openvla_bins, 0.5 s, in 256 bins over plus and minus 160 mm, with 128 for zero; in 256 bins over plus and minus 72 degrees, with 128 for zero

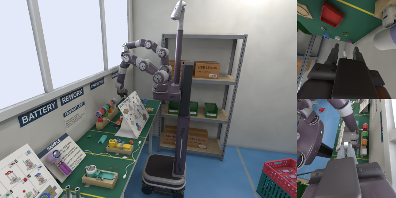R -222 -362 1676, 5 85 -52, -100 3 -5, 11. L -249 -30 1754, 7 42 90, -100 -1 8, 46. Base. Camera 744, 2 -94 -33

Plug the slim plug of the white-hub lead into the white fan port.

121 143 137 130 127 130 1 130 132 140 128 131 132 126 128 128 128
